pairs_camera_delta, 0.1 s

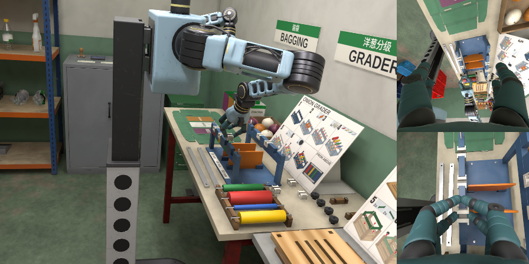R 118 -3 1352, -26 61 75, 96 8 26, 0, tips 19 -9 127, 19 4 126, -19 15 130, -19 -15 130. L 123 -298 1574, -9 99 -5, 100 9 3, 112, tips 19 66 131, 19 -66 131, -19 -66 131, -19 66 131. Base. Camera 620, 10 -93 -35

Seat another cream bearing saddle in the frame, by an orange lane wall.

R: position x=+1 y=+5 z=+2 rotation rx=-0.7 ry=-2.2 rz=+2.9 grip=+11 thumb thumb_x=+0 thumb_y=-7 thumb_z=+3 index index_x=+0 index_y=+10 index_z=+4 middle middle_x=+0 middle_y=-1 middle_z=+0 ring ring_x=+0 ring_y=+1 ring_z=+0 | L: position x=+0 y=+0 z=+0 | base forward=+0 left=+0 turn_left=+0.0
